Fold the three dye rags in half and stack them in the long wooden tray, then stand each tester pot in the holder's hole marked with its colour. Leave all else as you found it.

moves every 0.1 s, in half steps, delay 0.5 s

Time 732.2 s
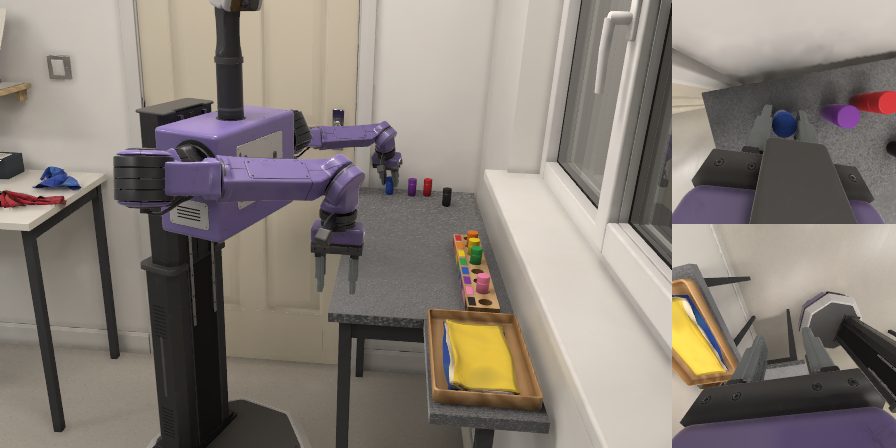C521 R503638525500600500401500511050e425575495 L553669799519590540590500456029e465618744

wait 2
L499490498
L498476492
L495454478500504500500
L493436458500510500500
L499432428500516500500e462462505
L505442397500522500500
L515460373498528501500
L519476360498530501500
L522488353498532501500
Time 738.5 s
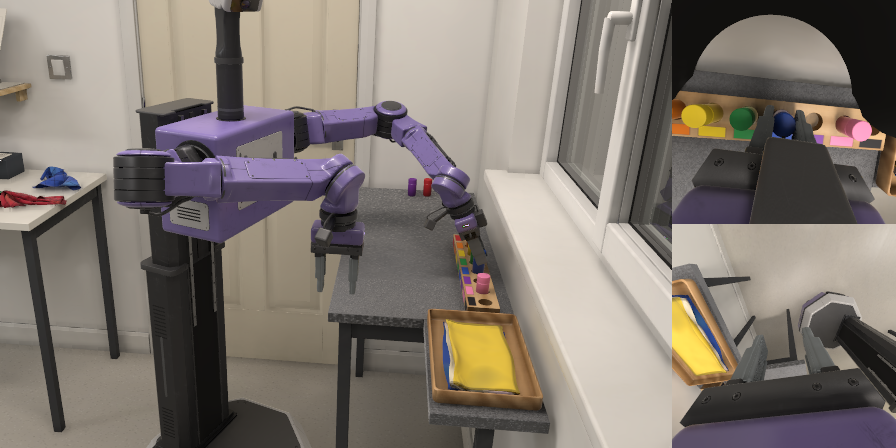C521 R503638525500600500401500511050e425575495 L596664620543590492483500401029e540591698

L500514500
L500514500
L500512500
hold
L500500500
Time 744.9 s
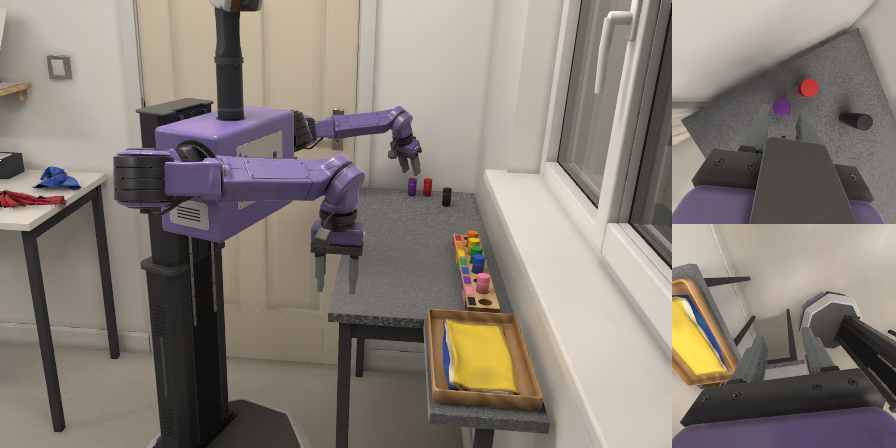C521 R503638525500600500401500511050e425575495 L571656791530590533573501432042e475611746

L507538512
L509542513500496500500
L509544513
L509540513
L508536511
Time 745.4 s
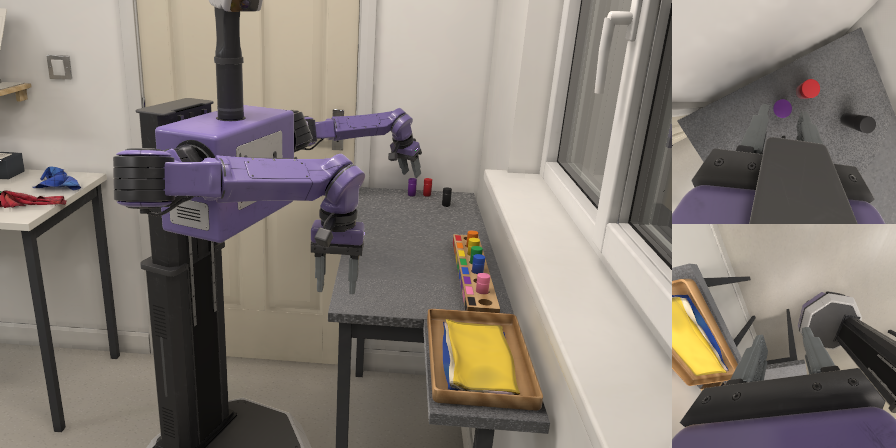C521 R503638525500600500401500511050e425575495 L571659792529590532574500433042e476612746

L508528510
L506520506
hold
hold
hold
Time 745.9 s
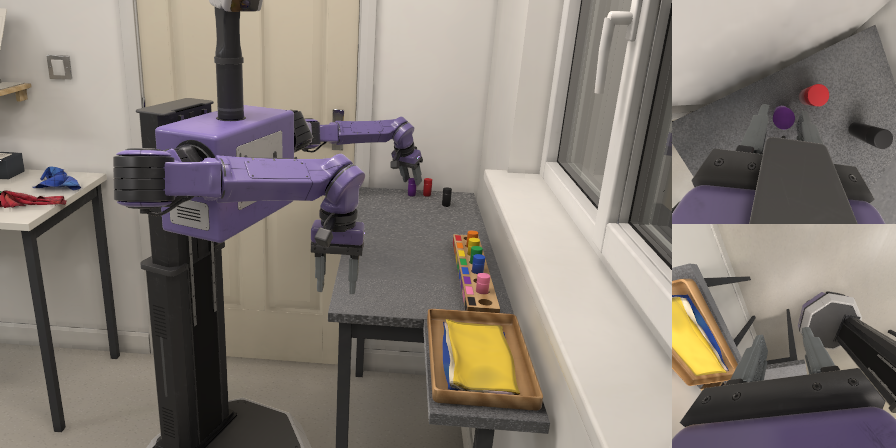C521 R503638525500600500401500511050e425575495 L573667795529590533575500434042e479613745

L500500500
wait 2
L500500500500500500496
hold
L500500500500500500496
hold
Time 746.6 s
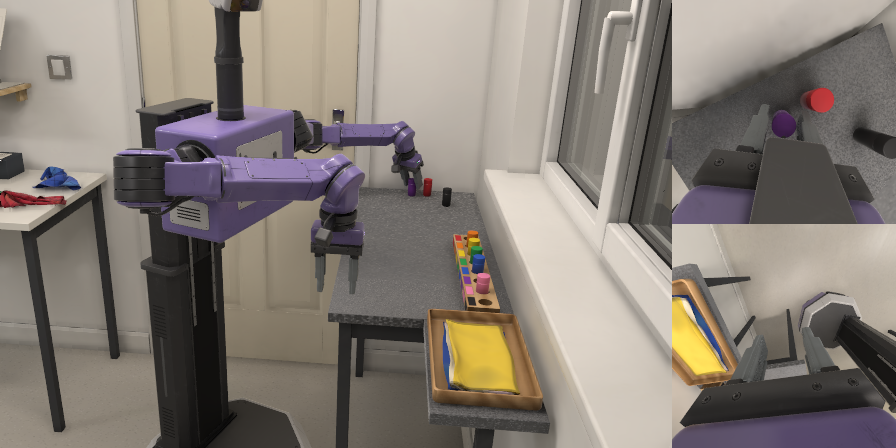C521 R503638525500600500401500511050e425575495 L573669796529590533575500434042e480614745

L500500500500500500496
hold
L500500500500500500496
hold
L500500500500500500496
hold
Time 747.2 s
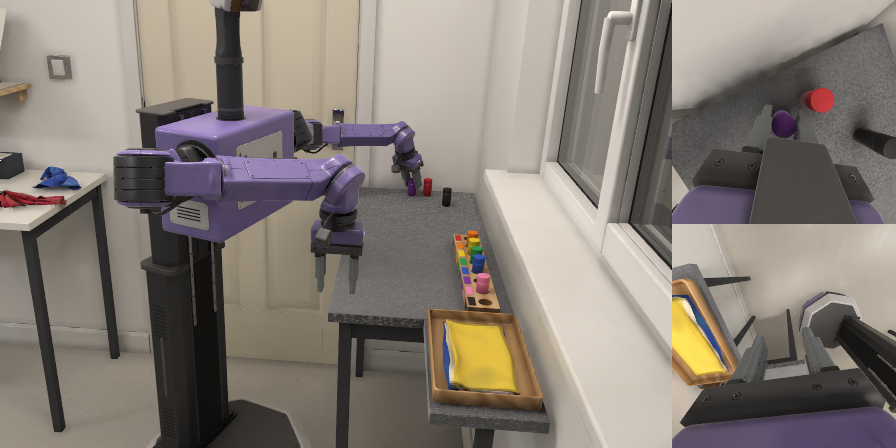C521 R503638525500600500401500511050e425575495 L573669796529590533575500434030e480614745

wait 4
L496490497
L492478490
L488454477500504500500
L482436459500508500500
L483432427500514500500
L486442398500518500500
L490460373500522500500
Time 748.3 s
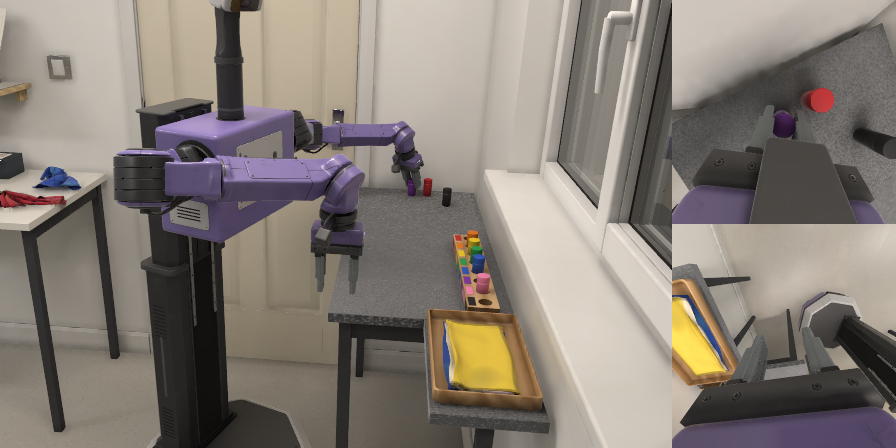C521 R503638525500600500401500511050e425575495 L573668795529590533575500434029e480613745

L494474360500522500500
L496486352500524500500e467506498
L498490351498524501500
L499492348498526501500
L497490349498526501500
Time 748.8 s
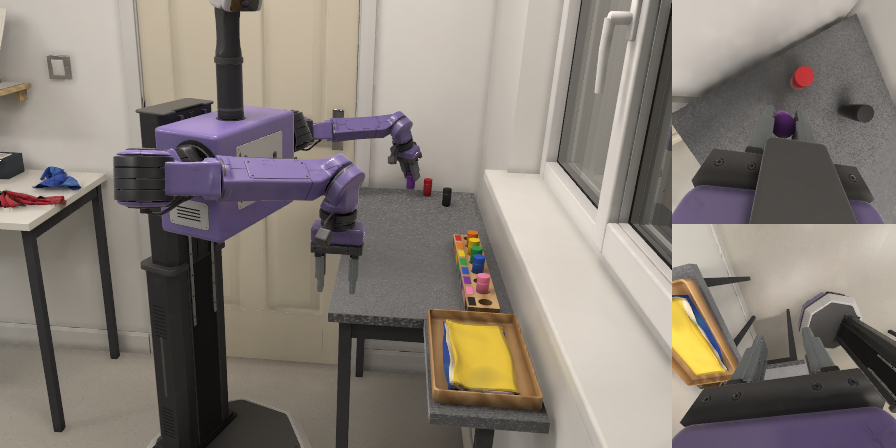C521 R503638525500600500401500511050e425575495 L571658782532590531570500428029e472612746

L496492347498528501500
L494492348498528501500
L492494347498528501500
L489494346500528500500e513500502
L487494347500530500500
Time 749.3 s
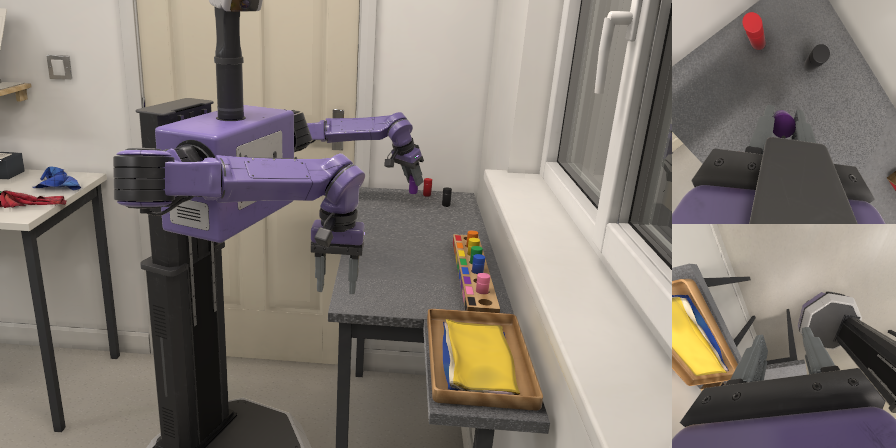C521 R503638525500600500401500511050e425575495 L570655753537590525557500418029e467612746

L485496348500530500500
L485496348498530501500
L486498350498530501500
L485498348498530501500
L486498350500530500500
